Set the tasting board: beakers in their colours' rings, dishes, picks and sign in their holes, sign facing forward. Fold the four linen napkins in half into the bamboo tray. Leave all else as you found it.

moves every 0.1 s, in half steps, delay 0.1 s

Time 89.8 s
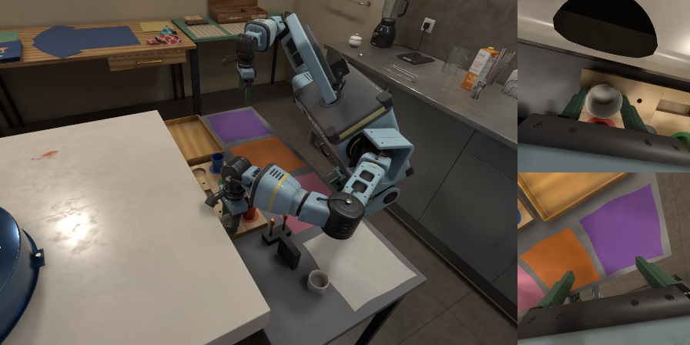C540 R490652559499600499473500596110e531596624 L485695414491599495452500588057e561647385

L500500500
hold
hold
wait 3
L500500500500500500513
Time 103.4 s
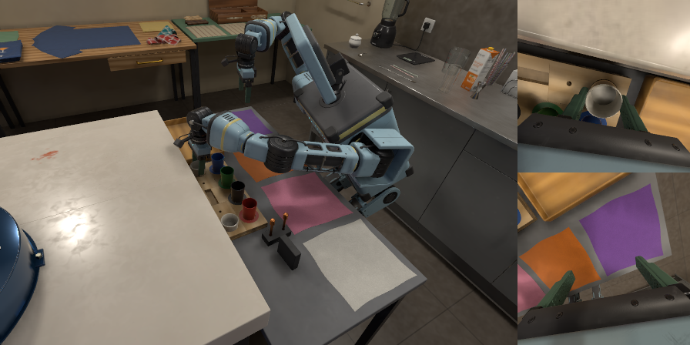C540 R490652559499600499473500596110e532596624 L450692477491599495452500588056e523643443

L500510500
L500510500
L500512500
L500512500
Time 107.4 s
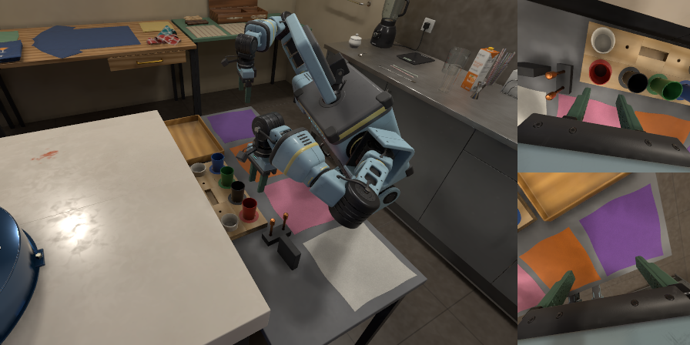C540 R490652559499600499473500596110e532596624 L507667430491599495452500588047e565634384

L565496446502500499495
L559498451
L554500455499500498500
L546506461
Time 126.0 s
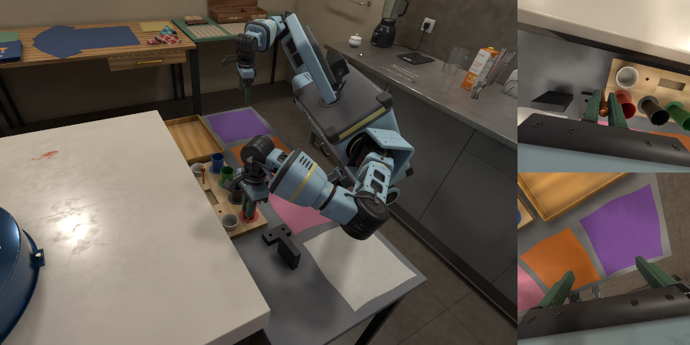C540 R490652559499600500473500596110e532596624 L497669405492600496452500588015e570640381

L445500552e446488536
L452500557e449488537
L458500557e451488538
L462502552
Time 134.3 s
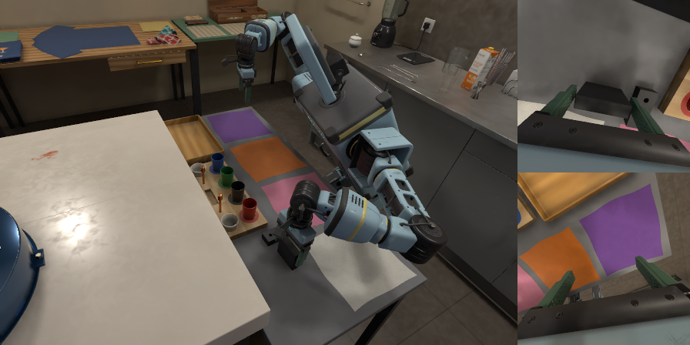C540 R490652559499600499473500596110e532596624 L531691387491599494446500584093e610651372

hold
L500500500500500500493
hold
hold
L500500500500500500493
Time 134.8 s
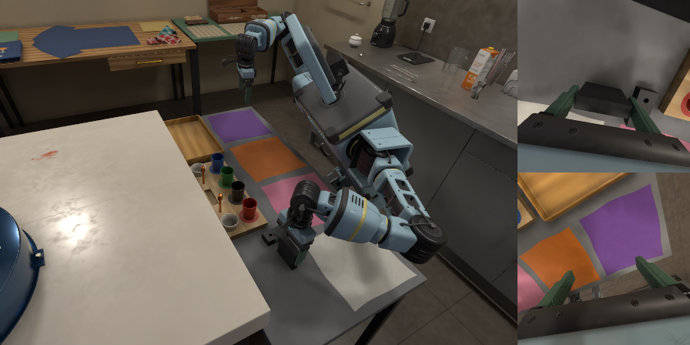C540 R490652559499600499473500596110e532596624 L531691387491599494446500584086e610651372

hold
L500500500500500500493
hold
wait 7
L500492500
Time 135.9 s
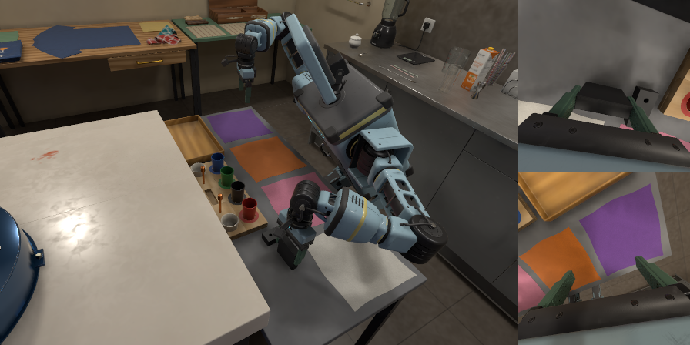C540 R490652559499600499473500596110e532596624 L531691387491599494446500584080e610651372

L500482500
Re501500502 L498470501e496488500
L498462501
L500452500
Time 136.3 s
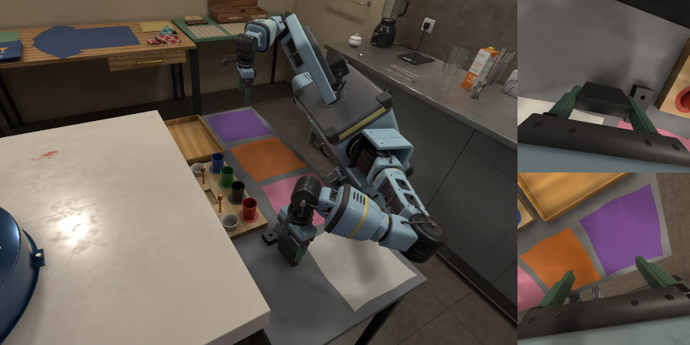C540 R490652559499600499473500596110e532596624 L531687387491599494446500584080e609650372

L500446500
L496436502
L492432506
L484434514
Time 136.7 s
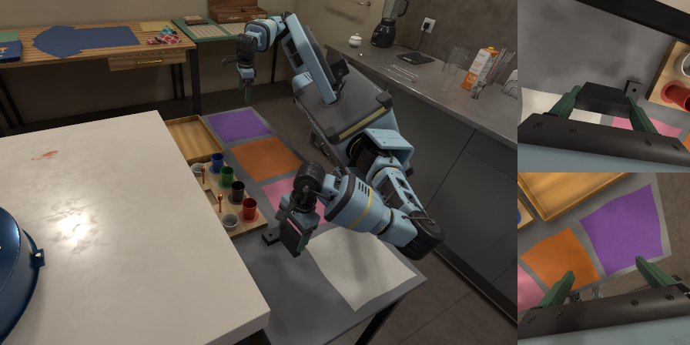C540 R490652559499600500473500596110e532596624 L531674387491599494446500584080e606647372

L473440523
L461456535
L452472544500502500500e441472512
L448486546e442474513
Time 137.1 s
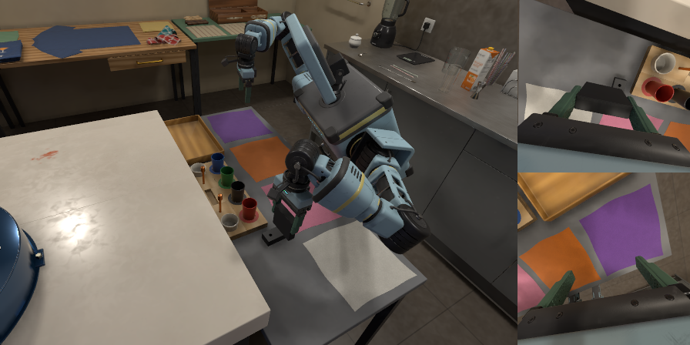C540 R490652559499600500473500596110e532596624 L524662394491599494447500585080e595643373

L447494547
L446500549500502500500e440480519
L446500549e446476521
L446498549e445480523
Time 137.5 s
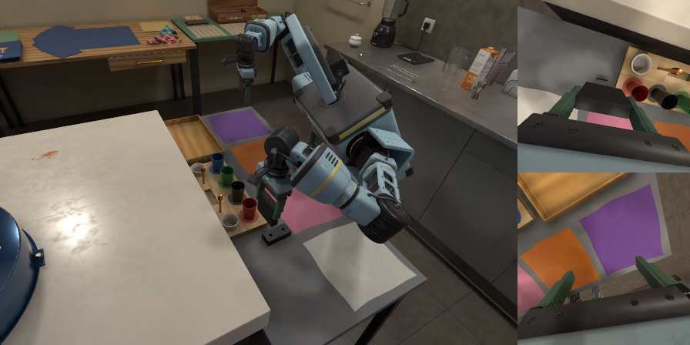C540 R490652559499600500473500596110e532596624 L512661404492600494448501585080e582638376

L446500549501502502500e445484525
L445500547e443486529
L445500547
L446500549500502500500
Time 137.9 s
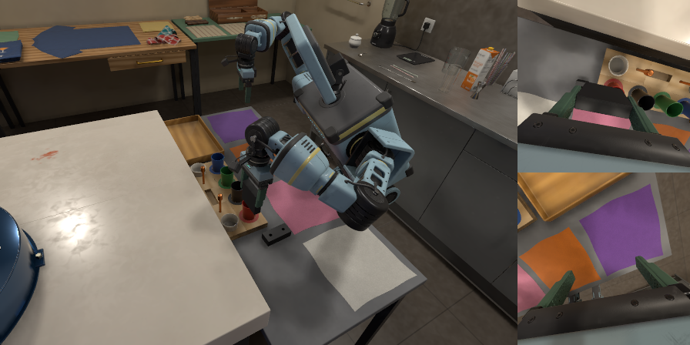C540 R490652559499600500473500596110e532596624 L500661415491599495449500586080e570634382

L446500549
L446500549
L446500549501502502500
L445500547
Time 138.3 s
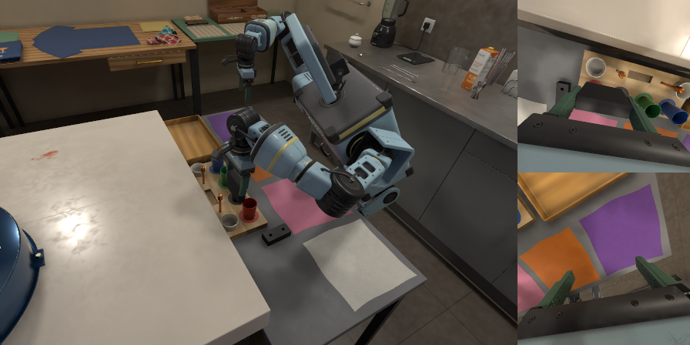C540 R490652559499600500473500596110e532596624 L488661426492600495449500586080e557632390

L445500547
L446500549498502501500e454490552
L447500548e457484555
L449504548
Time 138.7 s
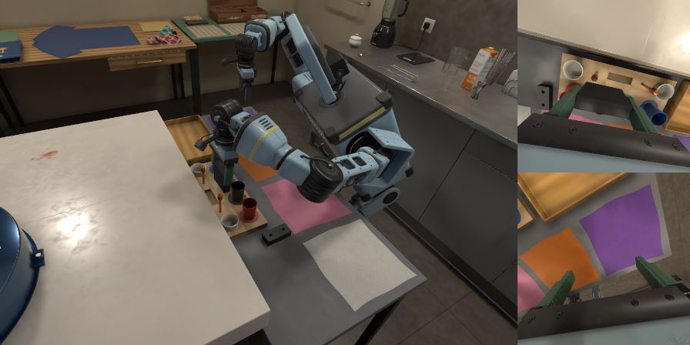C540 R490653559499600500473500596110e532596624 L475661436492599495451501587080e545631401

L452512544501502502500
L467536528
L484552512
L495556504
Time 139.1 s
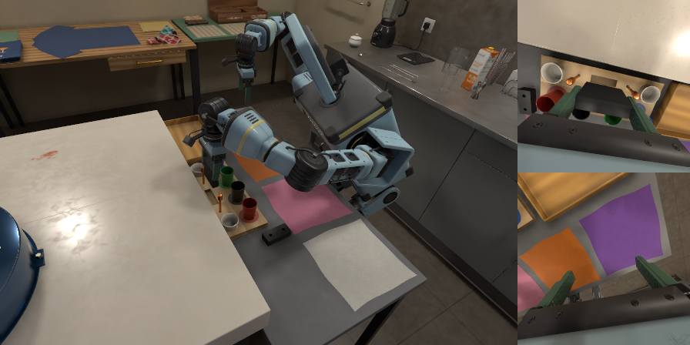C540 R490652559499600499473500596110e532596624 L467667444491599495451500587080e537631411

L500550500
L500544500
L500538500
L500530500
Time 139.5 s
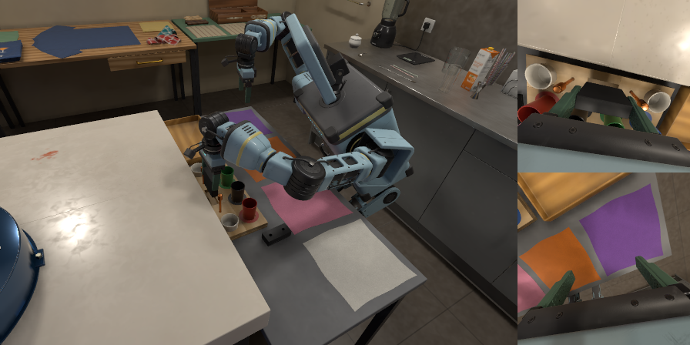C540 R490652559499600499473500596110e532596624 L466678445491599495452500587080e537637410

L502524499
L501518502e503500497
L500512500
L500506500
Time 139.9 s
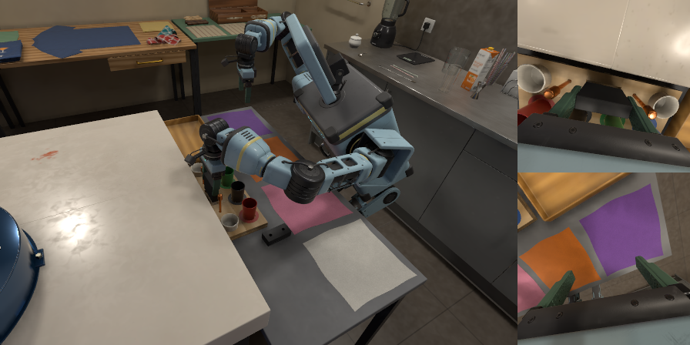C540 R490653559499600500473500596110e532596624 L466683445491599495451500587080e537640409

hold
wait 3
L500500500
L500504500
L500508500
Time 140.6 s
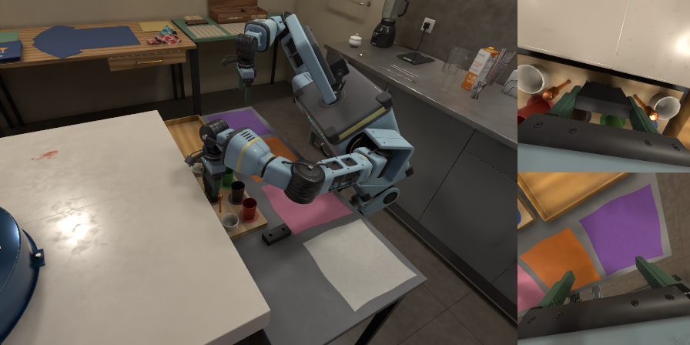C540 R490652559499600499473500596110e532596624 L466683445491599495451500587080e537640408

L500510500
L500510500
L500510500
L500512500
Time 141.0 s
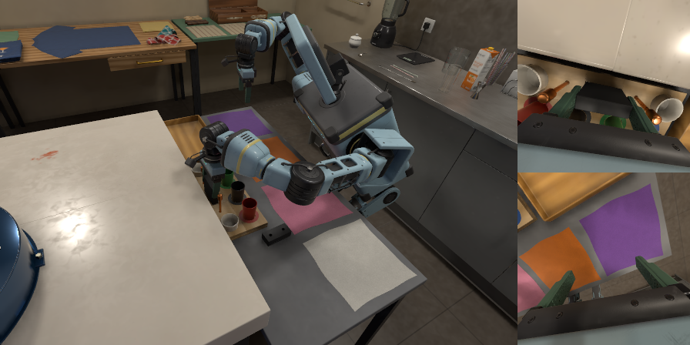C540 R490652559499600499473500596110e532596624 L466686445491599495451500587080e537641408

L502512499
L502512499
L500510500
L498510501
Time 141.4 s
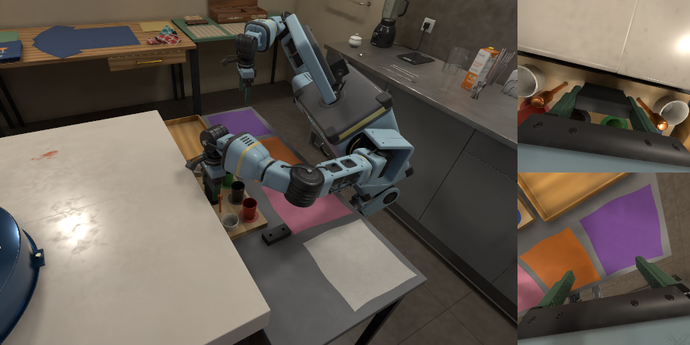C540 R490652559499600499473500596110e532596624 L466688444491599495451500587080e537642408

L500508500
L500510500
L500500500
hold
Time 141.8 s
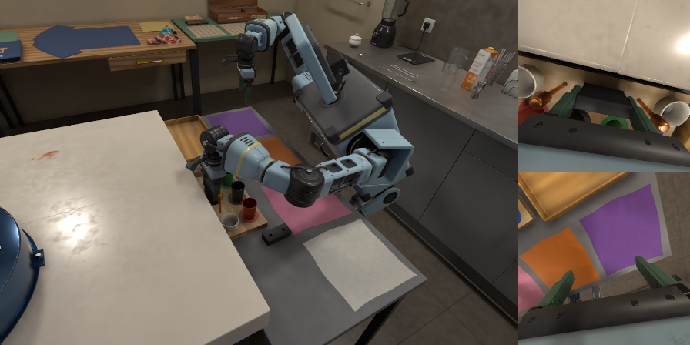C540 R490652559499600499473500596110e532596624 L466689444491599495451500587080e537643408

hold
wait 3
L500500500500500500510
L500500500500500500508
hold
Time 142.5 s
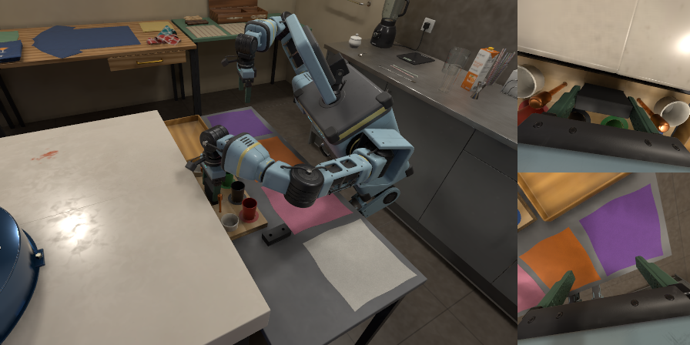C540 R490652559499600499473500596110e532596624 L466689444491599495451500587089e537643408

hold
hold
hold
L500488500
L500476500
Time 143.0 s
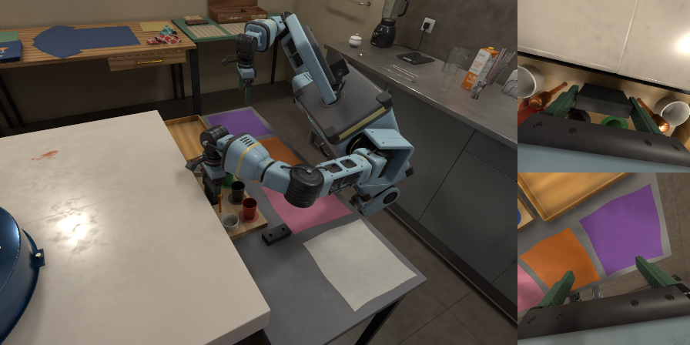C540 R490652559499600499473500596110e532596624 L466689444491599495451500587088e537643408

L501462502
L501450502
L501436502
L503428503
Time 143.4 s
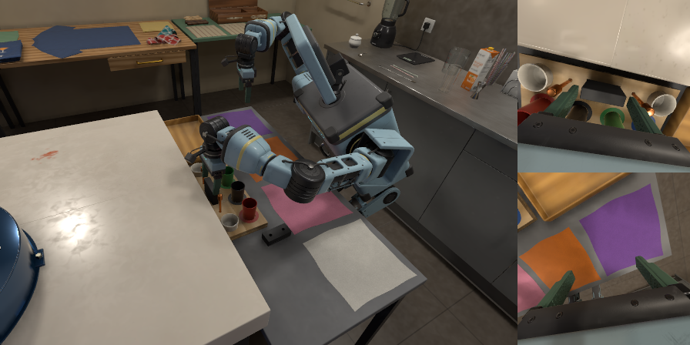C540 R490652559499600499473500596110e532596624 L467679445491599495451500587088e537639409

L511436506499506498500
L519450509499514498496e507470501
L521470512499522498500
L523486511499528498500
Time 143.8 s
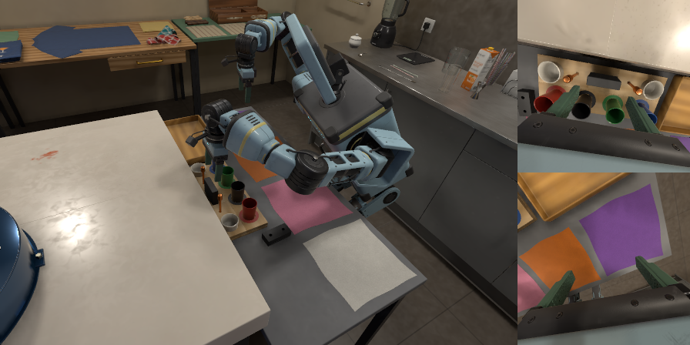C540 R490652559499600499473500596110e532596624 L470666446491599495458501591084e538632410

L524496513499530498500
L527498516501530497496
L528498518501530497500
L529498515499530498497
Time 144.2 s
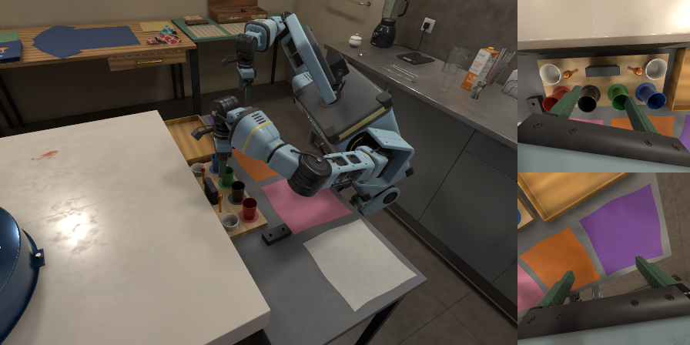C540 R490652559499600499473500596110e532596624 L475665450492600497480501598080e540632408

L529498515499532498500
L527498516499532498500
L526500514498530496500e507498492
L529500515500530496495e509494491
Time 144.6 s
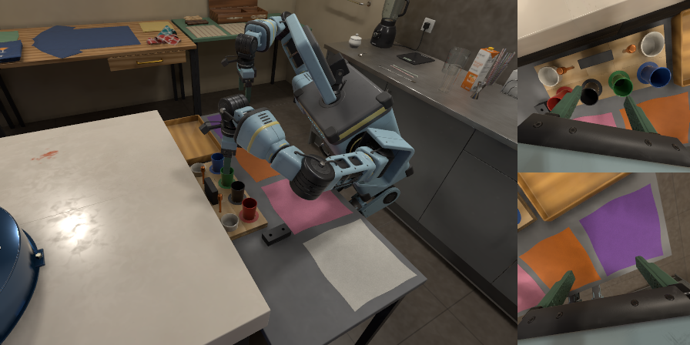C540 R490652559499600499473500596110e532596624 L481665453492600498504502600077e541633406

L529498515501530497500e508486494
L527498516499530498500e511478495
L527498516499530498500
L529498515499530498495
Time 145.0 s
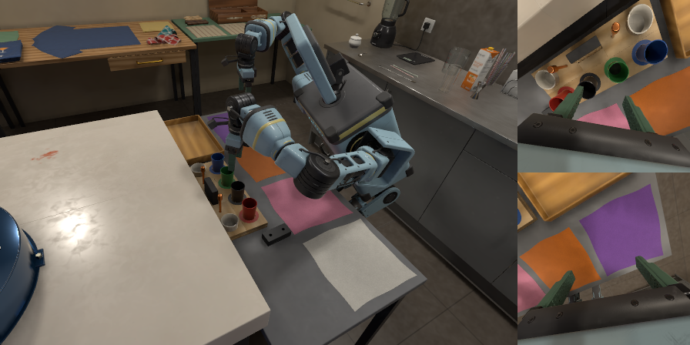C540 R490652559499600499473500596110e532596624 L488664457493600499527503596072e543630404

L529498515499530498500
L529498515498530496500
L527498516500530496500
L527498516501530497495
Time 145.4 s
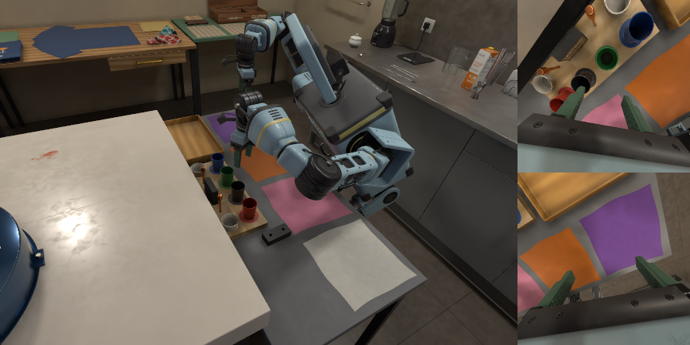C540 R490652559499600499473500596110e532596624 L494664460495600499549503587067e544630403

L529500515499530498500
L529500515499530498500
L527498516499530498500e504494498
L528498513499530498495e506486499
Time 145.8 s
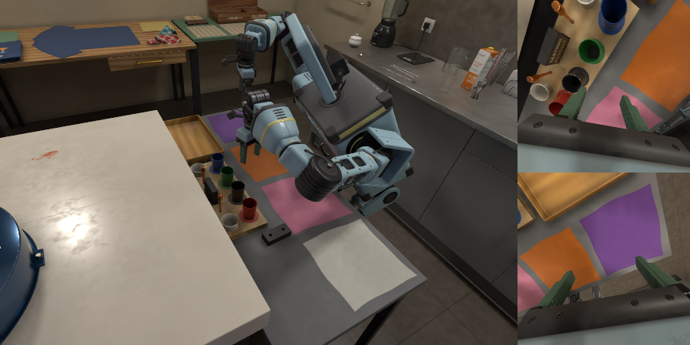C540 R490652559499600499473500596110e532596624 L500664464496600500568502574062e544631402

L529498515499530498500e506486499
L527498516501530497500
L527498516500530496500
L526498514498528496496
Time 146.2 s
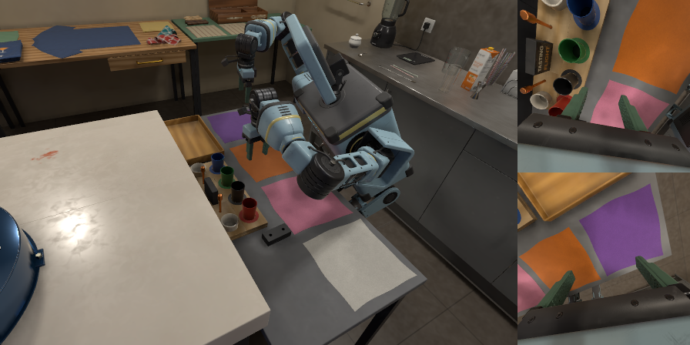C540 R490652559499600499473500596110e532596624 L507663467498600501583501556057e545628402

L524498513499526498500
L523500511499524498500
L519500509499520498500e501494502
L515500509500516500500e504488500
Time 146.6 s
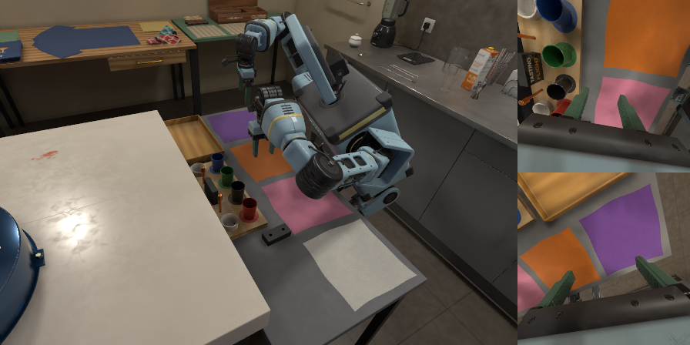C540 R490652559499600499473500596110e532596624 L512663470499600500592501539053e545629403

L512498508500514500500e504488500
L511498506499512498497
L509500505499508498500
L506500504500506500500
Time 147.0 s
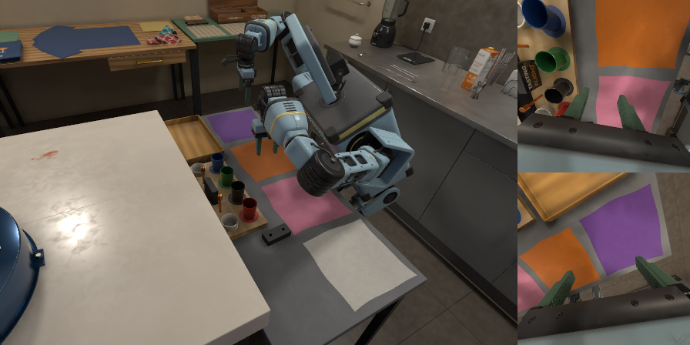C540 R490652559499600499473500596110e532596624 L515663471500600499596500529050e545627403

hold
hold
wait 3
B500499500
B500497501
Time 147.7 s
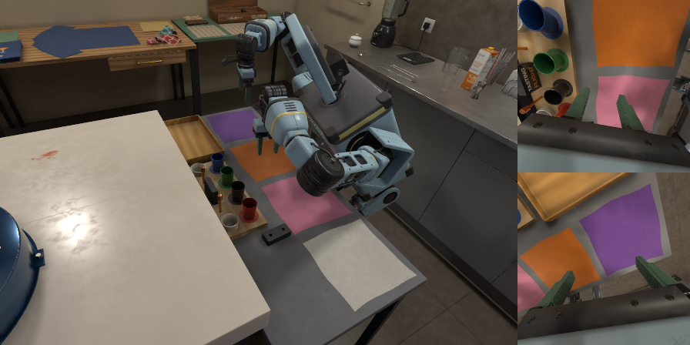C540 R490652559499600499473500596110e532596624 L515663472500600500596500527050e545627403

B500493503
B501489504
B501486505
B501483506
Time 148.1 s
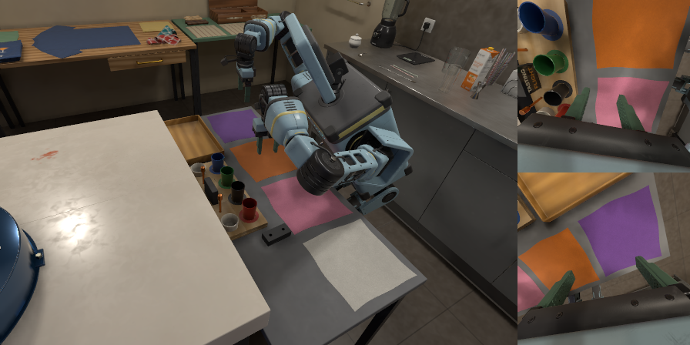C540 R489652560499600500472500596110e530596626 L515663473500600500596500528050e545627405

B501479508
B501476509
B501474509
B502472510
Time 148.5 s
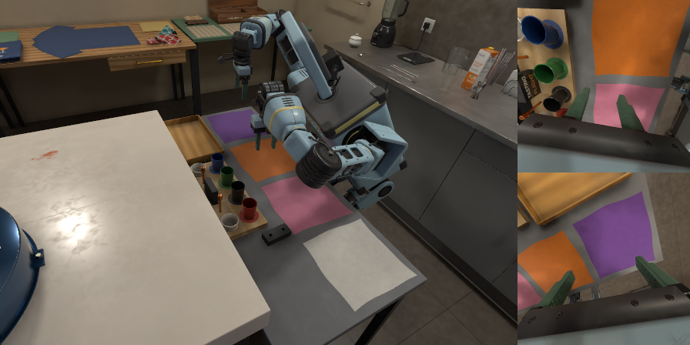C540 R485652566499600500470500595110e525596633 L513663480500600500595500530050e545627412

B502469511
B502467512
B502465513
B502464513
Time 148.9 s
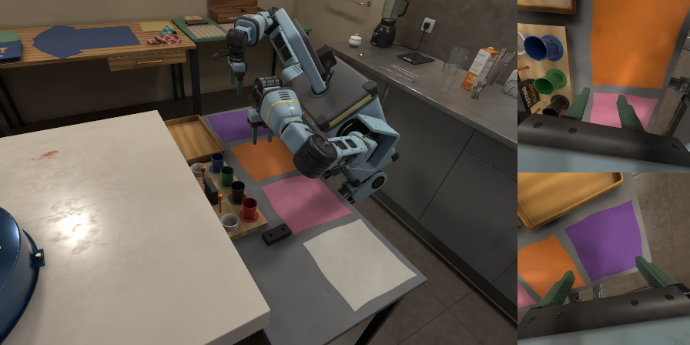C540 R479652575499600500467500594110e517596643 L510663489500600500594500533050e544627423

B502463514
B502462514
B502462514
B502462513
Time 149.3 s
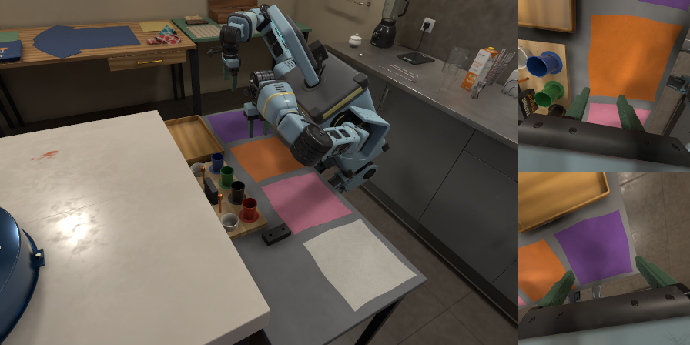C540 R472652585499600499463500593110e506596654 L506663501500600500593500537050e543627436

B502462513
B502463514
B502464514
B502466513
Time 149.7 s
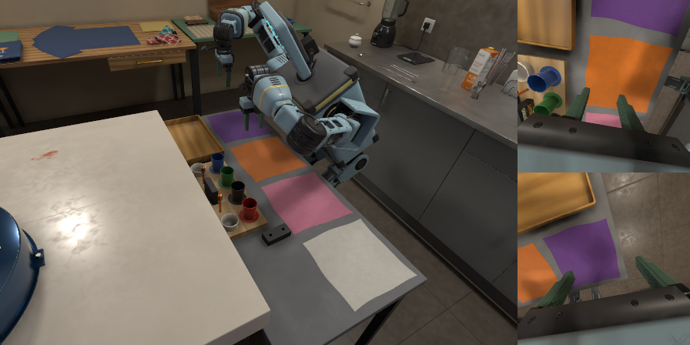C540 R464652595499600499459500591110e495596666 L501663512500600499591500541050e541627449

B502467512
B502469511
B502471510
B501474509
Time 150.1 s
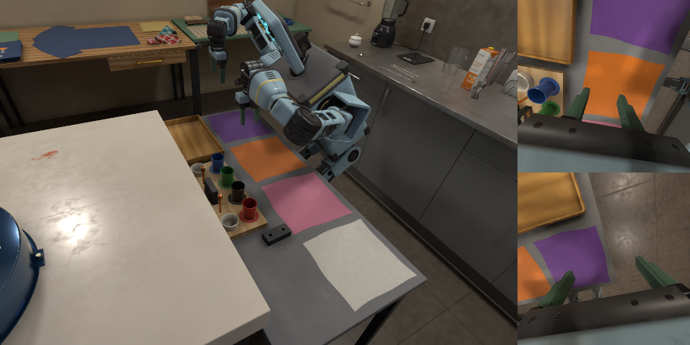C540 R456652603499600499456500590110e485596675 L497663522500600499589500545050e539627460

B501477508
B501480508
B501483507
B501486505
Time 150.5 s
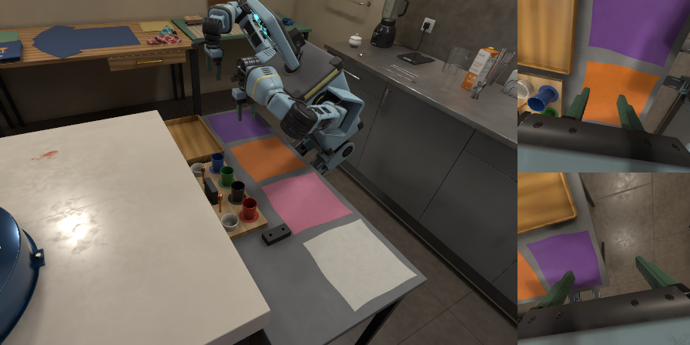C540 R451652609499600499453500588110e477596682 L494663529500600499588500547050e537627468

B500490503
B500493502
hold
hold
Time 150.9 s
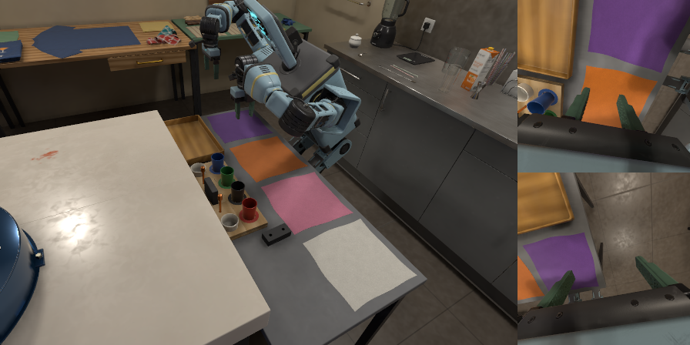C540 R448652612499600499452500588110e474596685 L492663532500600499588500548050e536627472

hold
hold
hold
hold
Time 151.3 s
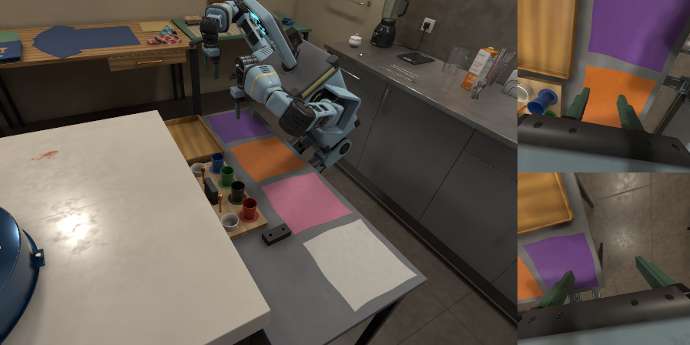C540 R448652612499600499452500588110e474596685 L492663532500600499588500548050e536627472

hold
R499498503
R497498508498502501500
R496498515
R494496520498502501500e511504519
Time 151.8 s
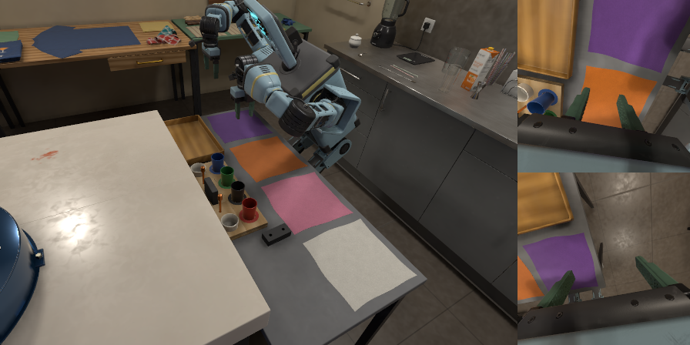C540 R448652612499600499453501588110e474596686 L492663532500600499588500548050e536627472

R491494524496504502500e514504522
R491494528496504502500e517506527
R491494533496504500500e517512532
R492496535494504501500e519516536
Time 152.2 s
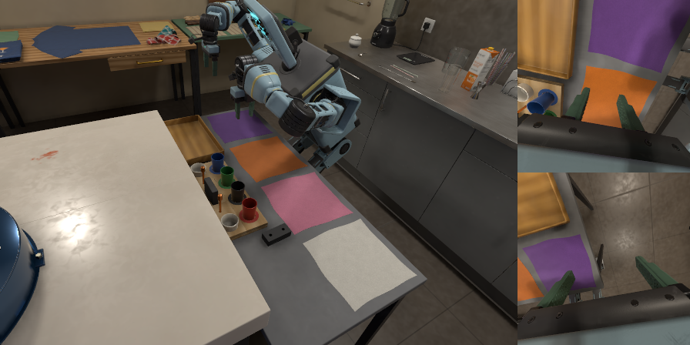C540 R446651618498600496455502589110e477598691 L492663532500600500588500548050e536627472

R492496539492504502500e520518539
R492498541491504500500e521522541
R495500542491504500500e519528542
R495504542491502500500e519532542
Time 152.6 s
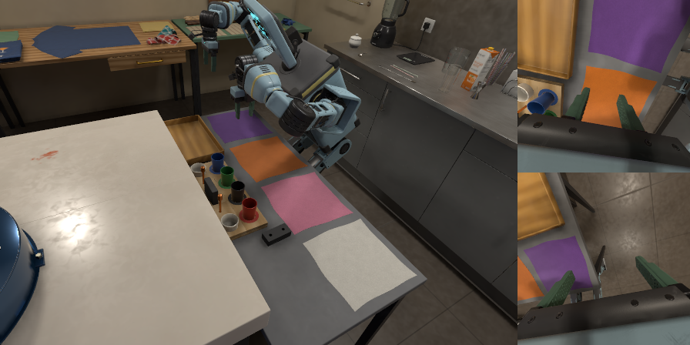C540 R444650626498599490458508590110e481602700 L492663532500600500588500548050e536627472

R497506541490500498500e519536542
R500510538488500497500e517542543
R501514535486498498500e515550542
R501518530486496498500e511554539
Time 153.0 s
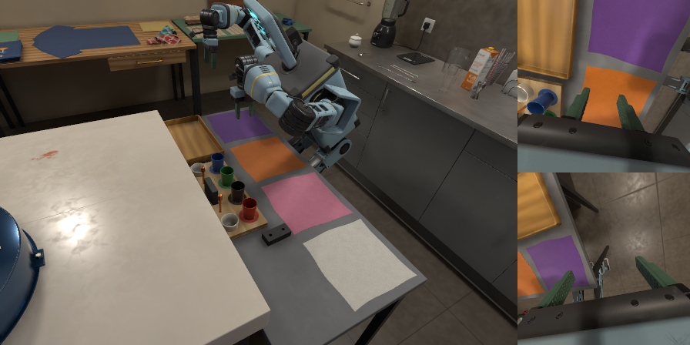C540 R443652635499598482459516590110e485611709 L492663532500600500588500548050e536627472

R505520524485494496500e506558532
R506522517485492496500e504558529
R506526508485488496500e497562523
R508528498485484496500e490564518
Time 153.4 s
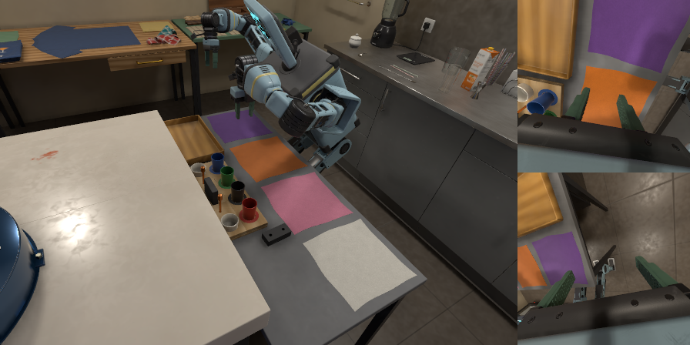C540 R444656641502595470455528585110e487624717 L492663532500600500588500548050e536627472

R510528489484482499500e485568511
R511526482484480499500e480568505
R512526474486476498500e475562498
R515524465487472500500e466556489
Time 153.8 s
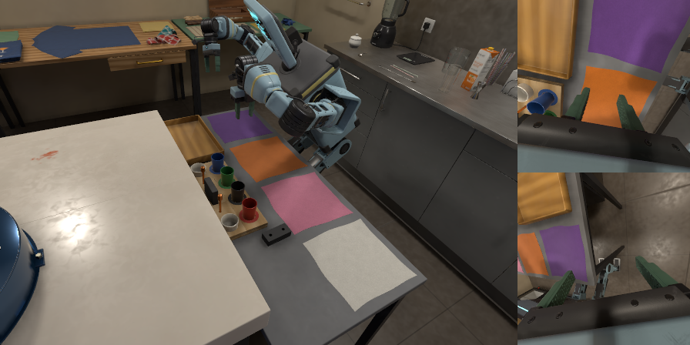C540 R446662639509591459445539574110e484639720 L492663532500600499588500548050e536627472

R516520458487470501500e461558483
R519516454488468503500e457552474 Le501500502
R520514449489466505500e452542467
R523508445492464506500e449534462
